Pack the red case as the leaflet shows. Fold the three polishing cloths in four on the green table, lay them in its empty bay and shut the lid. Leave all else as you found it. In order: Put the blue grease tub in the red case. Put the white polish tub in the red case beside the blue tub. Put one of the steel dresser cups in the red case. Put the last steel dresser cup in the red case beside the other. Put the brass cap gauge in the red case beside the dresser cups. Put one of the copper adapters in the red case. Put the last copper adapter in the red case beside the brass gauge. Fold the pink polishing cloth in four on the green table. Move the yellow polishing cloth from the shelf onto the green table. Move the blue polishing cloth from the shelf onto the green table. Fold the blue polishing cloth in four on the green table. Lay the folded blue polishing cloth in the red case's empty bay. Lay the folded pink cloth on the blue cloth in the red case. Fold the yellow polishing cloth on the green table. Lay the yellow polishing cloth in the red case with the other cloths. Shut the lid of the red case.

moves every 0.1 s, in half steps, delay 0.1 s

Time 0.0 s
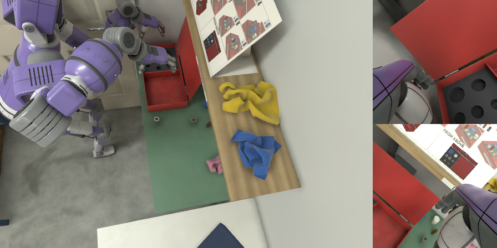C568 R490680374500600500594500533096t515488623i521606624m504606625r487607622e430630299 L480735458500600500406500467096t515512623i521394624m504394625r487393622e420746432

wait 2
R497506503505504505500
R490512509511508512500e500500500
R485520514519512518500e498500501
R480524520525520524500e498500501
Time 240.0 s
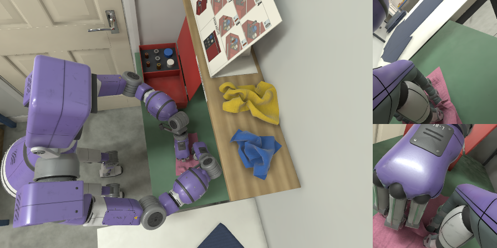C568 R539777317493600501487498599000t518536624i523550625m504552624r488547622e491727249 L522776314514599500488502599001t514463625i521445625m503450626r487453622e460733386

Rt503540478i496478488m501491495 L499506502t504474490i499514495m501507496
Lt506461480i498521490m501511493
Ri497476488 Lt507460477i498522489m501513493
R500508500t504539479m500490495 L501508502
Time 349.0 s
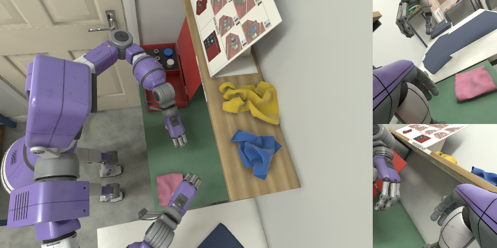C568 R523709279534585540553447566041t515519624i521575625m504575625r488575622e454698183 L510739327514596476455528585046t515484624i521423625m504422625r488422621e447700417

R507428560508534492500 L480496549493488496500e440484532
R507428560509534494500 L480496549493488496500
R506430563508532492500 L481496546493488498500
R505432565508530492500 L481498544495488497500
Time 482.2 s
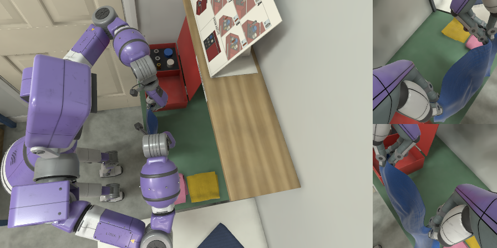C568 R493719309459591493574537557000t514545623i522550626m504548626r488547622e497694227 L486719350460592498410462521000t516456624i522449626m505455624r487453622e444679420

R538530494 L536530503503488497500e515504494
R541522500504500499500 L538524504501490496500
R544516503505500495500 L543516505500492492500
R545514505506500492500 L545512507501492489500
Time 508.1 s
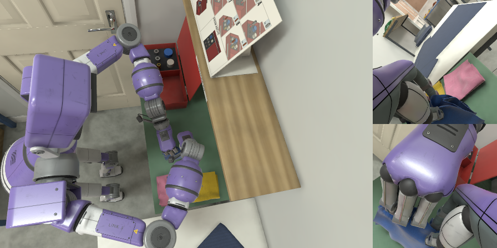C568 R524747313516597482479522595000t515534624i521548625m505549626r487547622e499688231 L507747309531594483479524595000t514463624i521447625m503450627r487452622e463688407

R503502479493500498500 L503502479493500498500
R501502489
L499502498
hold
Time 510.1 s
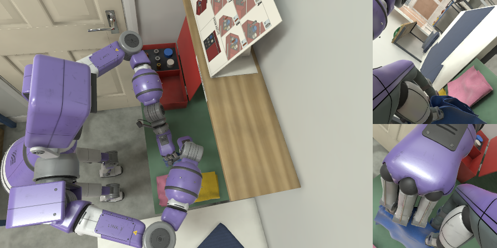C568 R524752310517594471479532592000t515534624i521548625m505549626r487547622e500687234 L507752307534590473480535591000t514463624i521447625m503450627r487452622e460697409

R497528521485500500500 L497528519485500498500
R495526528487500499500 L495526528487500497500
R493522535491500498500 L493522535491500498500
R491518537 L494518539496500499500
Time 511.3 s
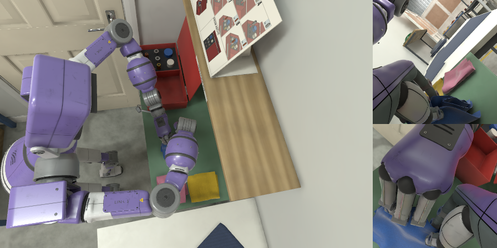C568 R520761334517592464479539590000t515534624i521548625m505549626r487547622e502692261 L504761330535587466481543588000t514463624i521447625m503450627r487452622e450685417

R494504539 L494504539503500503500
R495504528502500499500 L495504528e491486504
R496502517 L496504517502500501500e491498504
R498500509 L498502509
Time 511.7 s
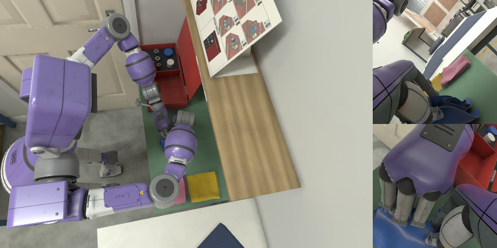C568 R519762340516592465479538590000t515534624i521548625m505549626r487547622e501693266 L503762336534588467480541589000t514463624i521447625m503450627r487452622e448682418

hold
hold
hold
R499502504502500499500 L499502504502500499500
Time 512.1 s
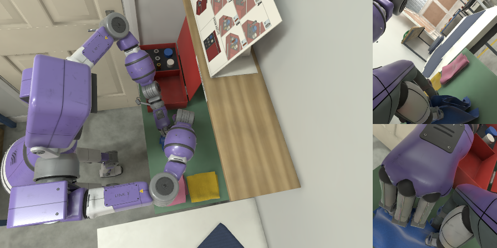C568 R519762341517592465479538590000t515534624i521548625m505549626r487547622e501693266 L503762337534588467480541589000t514463624i521447625m503450627r487452622e448681418

R498506509 L496504509
R496508517504500501500 L496508517504500501500e491500504
R496512526507500502500 L496512526507500502500e491498504
R495514530509500502500 L495514530507500502500e491494504
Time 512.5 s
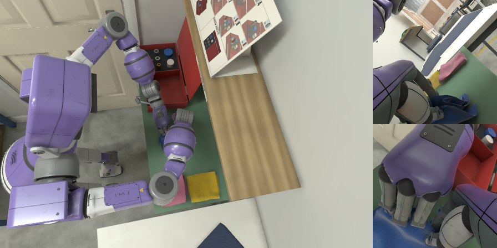C568 R518763345516594469479534592000t515534624i521548625m505549626r487547622e500695268 L502763341533589470480537591000t514463624i521447625m503450627r487452622e446681419

R495516528509500502500 L494516531507500502500e491494504
R497518528511500501500 L495518528509500502500e491498504
R496522526511500501500 L494522526511500503500e498498501
R496524524513500501500 L496524524513500503500
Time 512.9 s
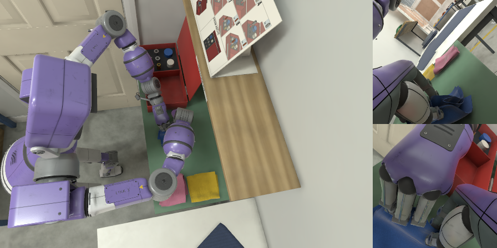C568 R517767351515596475479527594000t515534624i521548625m505549626r487547622e499699271 L501767347532592476480531593000t514463624i521447625m503450627r487452622e445680419

R496524517511500503500 L497524519511500503500
R497518513509500502500 L497518513509498502500
R498510509506500500500 L498510509507498502500e498506501
R499506504 L499506504504500501500e500504500
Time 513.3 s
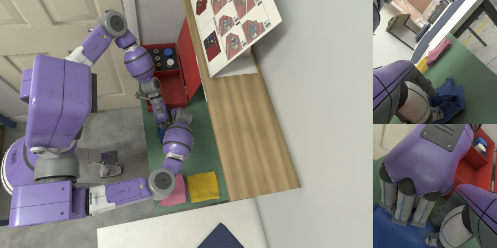C568 R516771354513597482479521595000t515534624i521548625m505549626r487547622e498703272 L500771351530594483479524595000t514463624i521447625m503450627r487452622e445680419

L501502502
hold
hold
Rt505537482i497480489m500488493r500502500 Lt505464482i499518491m502513492r500499500
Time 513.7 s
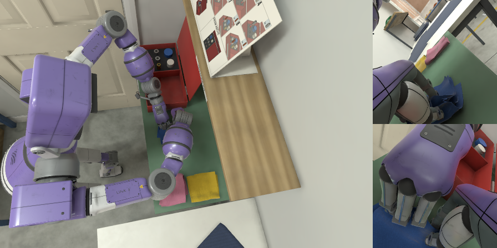C568 R516772354513597482479521596000t515534624i521548625m505549626r487547622e498703272 L500772351531594483479524595000t514463624i521447625m503450627r487452622e445680419

R500500500t502520492i499498499m500501497r500508500 Lt503482493i500505497m501500497r500491501
Rt500498499i500514501m498512499r499518500 Lt501504499i501490500m501484500r499484500
Rt500490500i500519500m498515499r500519500 Lt501513500i501485500m501486499r500482500
Rt500485501i500519499m498516499 Lt500517501i500484501m501485499r501488499
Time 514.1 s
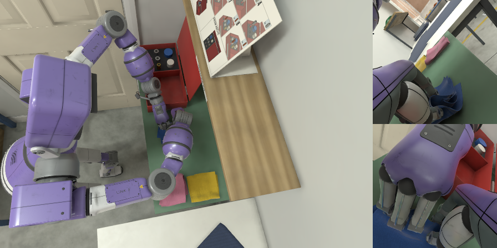C568 R517772354513597482479521596018t515530624i521563625m505562625r487566622e498703272 L500772351531594483479524595019t515469624i521435625m504436626r487435622e445680419

Rt500490501i500510499m499510500 Lt500511501i500492501m500493499r501494500
Rt500497500i500503500m500504500 Lt500503501
Rt500500501 Li500501500r500499500
Lt500499500m500501500
Rt500501500i500499500
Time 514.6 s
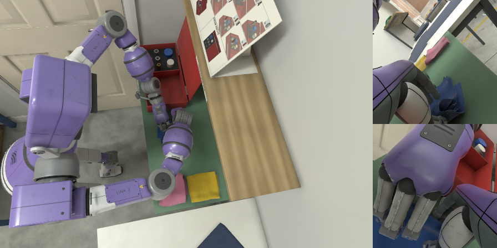C568 R516772354513597482479521596030t515524625i521569625m504569625r487569622e498703272 L500772351531594483479524595029t515475624i521431625m504431625r488431622e445680419

hold
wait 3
R501492502 L499492502
R499482504 L499482504
R498466507502500501500 L500468506
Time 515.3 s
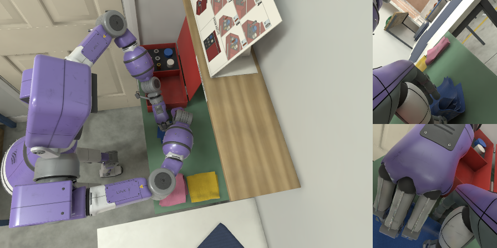C568 R516770355513597482479521596029t515525624i521569625m504569625r487569622e498702272 L500770351531594483479524595029t515475624i521431625m504431625r488431622e444679420

R498456509 L498456509501500502500
R502450501505502503500e508472490 L498454509503502503500
R504452493509504502500 L500460508503502505500e477484508
R512458474513506503500 L503468503502502506500e486488504
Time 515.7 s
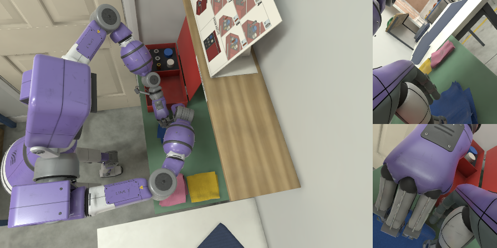C568 R517759355512598487480515597029t515525624i521569625m504569625r487569622e500697269 L500760353528595484479522595029t515475624i521431625m504431625r488431622e439675422

R515462463516506506500 L505476503502502508500e499488498
R518466456519508508500 L506480500504502509500e509482494
R519466454520508507500 L508482500504502509500e511480493
R518470452520508505500 L506484500504502509500e511484493
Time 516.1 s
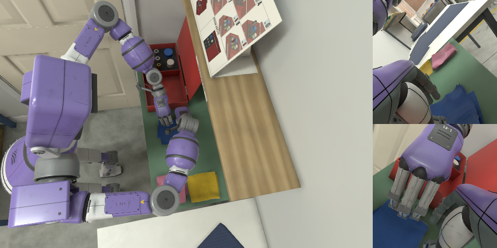C568 R520752347508600499485502599029t515525624i521569625m504569625r487569622e502697254 L501756354523596486480519596029t515475624i521431625m504431625r488431622e440672421

R518468452520510505500 L506482500504502509500
R517470448520510507500 L504484501504502507500
R515474440518508506500 L504488501504502507500e509488494
R513478431517508504500 L504492499504502507500e507496496
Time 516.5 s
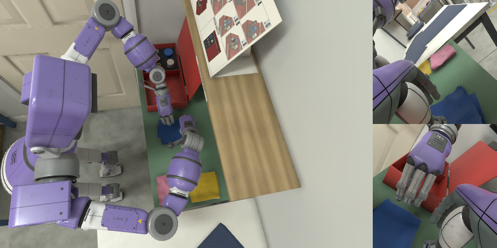C568 R524745334505599515493486599029t515525624i521569625m504569625r487569622e499699237 L502753354516598489480514597029t515475624i521431625m504431625r488431622e442668419

R510480419516510504500 L504496499
R508484411516510506500 L504500499501500504500
R505486410516508504500e458504412 L504500499501500504500e507500496
R507486407514510505500 L504500501503500505500e506502498
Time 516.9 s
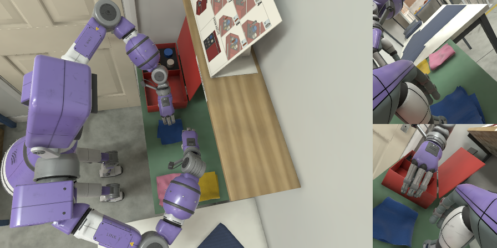C568 R525742318504597525499475597029t515525624i521569625m504569625r487569622e491701217 L502752354514599490480512597029t515475624i521431625m504431625r488431622e443668418

R505486410514510505500 Le504502499
R506488414513508503500 L502500499503500503500
R506488420513508503500 L502500499503500503500e504504499
R504490437509506504500 L504500501
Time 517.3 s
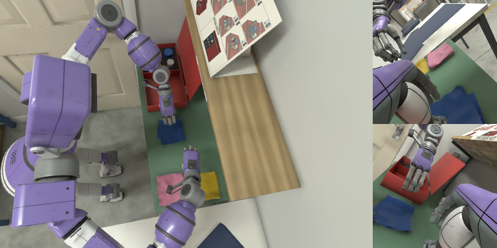C568 R526738299504594535507465593029t515525624i521569625m504569625r487569622e480702202 L503752354511599493480510597029t515475624i521431625m504431625r488431622e444669418

R502494460507504502500 L502502501501500502500
R502496483
R500502494 L500500500
hold
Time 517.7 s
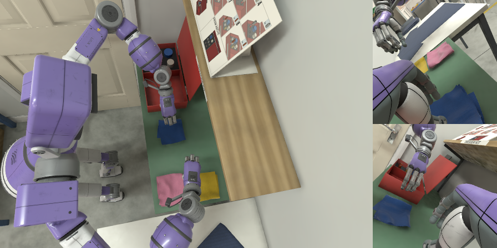C568 R526738294504593538509462592029t515525624i521569625m504569625r487569622e476702198 L503752354510599493480509598029t515475624i521431625m504431625r488431622e445669418

hold
hold
L502506501501502502500t500506500i500494500m500494500r500494500e502510501
L503514503499504502500t500511500i500489500m500488500r500488500e503520503
L505524503499508502500t500511500i500490500e507534504
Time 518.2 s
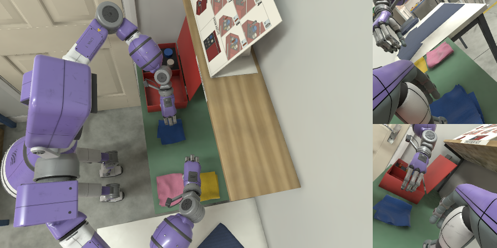C568 R526738294504593538509462592029t515525624i521569625m504569625r487569622e476702198 L503754354509599492481509598040t515481624i521425625m504425625r488425622e445671418

Re500500500 L507534504499510504500i500494500e515542500
L508540506498512507500m500498500e521546494
L510540508498512507500e521538493
L510540508498510507500
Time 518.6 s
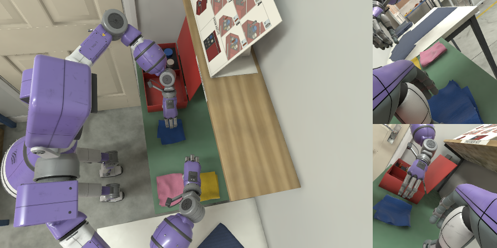C568 R526737294504593538509462592029t515525624i521569625m504569625r487569622e476702198 L505763356503599490490510599053t515487624i521419625m504419625r488419622e449680417

R500498500 L510538506499508504500
L505536503499506502500
L502530501501504502500
L501526502
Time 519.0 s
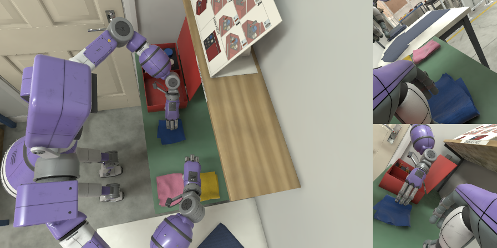C568 R526737294504593538509462592029t515525624i521569625m504569625r487569622e476702198 L506769356501599490494510599053t515487624i521419625m504419625r488419622e453685415

L500524500
L500518500
L500510500
hold
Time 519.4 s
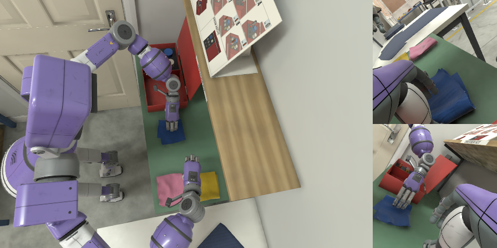C568 R526737294504593538509462592029t515525624i521569625m504569625r487569622e476702198 L506773356500599490494510599053t515487624i521419625m504419625r488419622e454688414

L500502500
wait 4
L502502499
L502506499
L500508500
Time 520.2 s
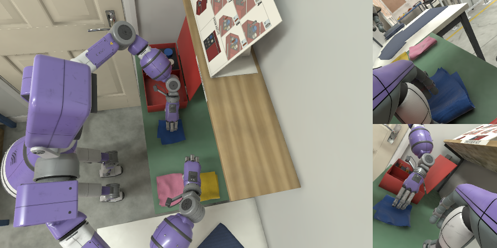C568 R526737294504593538509462592029t515525624i521569625m504569625r487569622e476702198 L506774356501600490494510599053t515487624i521419625m504419625r488419622e454688414

L501508502
L500508500
L500508500
L500506500
